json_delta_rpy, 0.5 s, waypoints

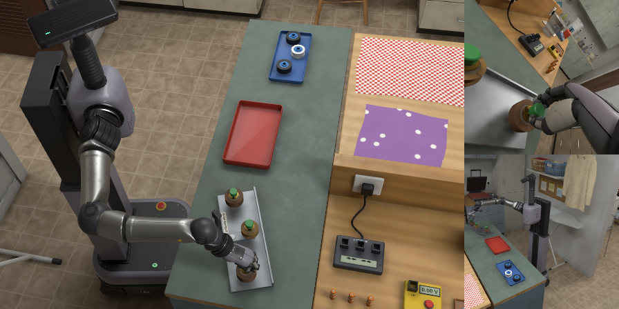R 492 -502 985, 0 0 -100, 96 -27 0, 14, tips 13 26 104, 20 54 105, 5 53 105, -8 36 47. Base. Camera 560 -1156 2381, -6 60 -80, 100 1 -7

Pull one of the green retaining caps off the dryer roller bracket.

{"arm": {"position": {"x": 0.0, "y": -0.6, "z": 10.4}, "rotation": {"roll": 0.0, "pitch": 0.2, "yaw": 0.0}, "grip": 0.00, "thumb": {"thumb_x": 1.0, "thumb_y": 15.7, "thumb_z": -4.9}, "index": {"index_x": -1.5, "index_y": -9.2, "index_z": -2.2}, "middle": {"middle_x": -0.1, "middle_y": -8.3, "middle_z": -3.3}, "ring": {"ring_x": 0.0, "ring_y": -0.8, "ring_z": 0.7}}, "base": {"forward": -0.1, "left": 0.0, "turn_left": 0.0}}
